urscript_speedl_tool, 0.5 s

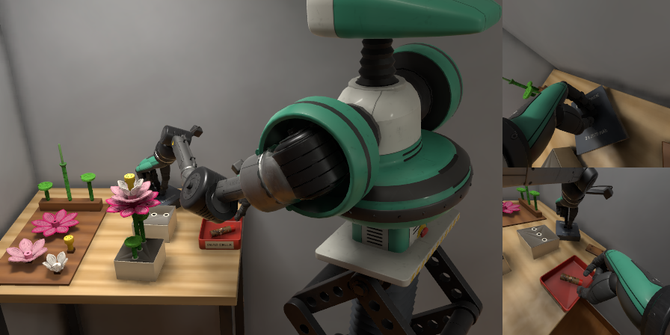R -51 719 1143, -35 93 -4, -35 -9 93, 13, tips 15 27 125, 15 66 126, 6 43 74, -10 40 66, -22 39 60. L -275 755 1323, 1 100 2, 82 0 -57, 9, tips 13 -32 125, 24 -55 126, 7 -57 125, -10 -43 57, -21 -42 51. Base. Camera 800, -1 46 89, 100 2 0

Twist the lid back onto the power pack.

speedl(in_tool([0.000, 0.000, 0.000, 0.00, 0.00, 0.00]), a=5) # right
rq_move(222) # right
set_thumb([0.000, 0.000, 0.000]) # right
set_index([0.000, 0.000, 0.000]) # right
set_middle([0.000, 0.000, 0.000]) # right
set_ring([0.000, 0.000, 0.000]) # right
set_little([0.000, 0.000, 0.000]) # right
speedl(in_tool([0.000, 0.000, -0.048, 0.00, 0.00, 0.00]), a=5) # left
rq_move(255) # left
set_thumb([0.000, 0.000, 0.000]) # left
set_index([0.000, 0.000, 0.000]) # left
set_middle([0.000, 0.000, 0.000]) # left
set_ring([0.000, 0.000, 0.000]) # left
set_little([0.000, 0.000, 0.000]) # left
set_base([0.000, 0.000, 0.000])
